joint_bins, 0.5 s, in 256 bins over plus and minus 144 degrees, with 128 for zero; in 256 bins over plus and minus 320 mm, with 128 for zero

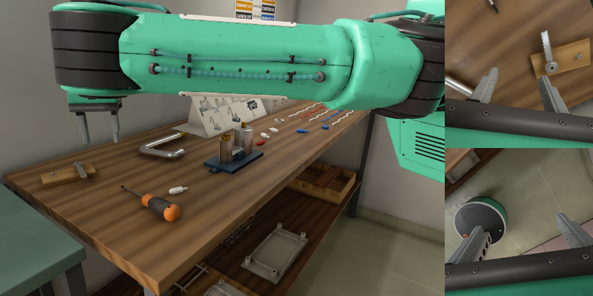R joints 1 114 14 103 117 -98 18, 442 -519 327, 0 0 -100, 0 -100 0, 110. L joints 101 71 -104 78 -86 87 -16, 590 597 103, 0 -1 -100, 39 92 0, 62. Torso joints 597. Base. Camera -168 676 351, 81 -46 -36, -49 -87 1

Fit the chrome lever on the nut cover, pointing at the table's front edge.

128 128 128 128 128 128 128 255 124 127 128 118 129 125 141 145 128 128 128 128
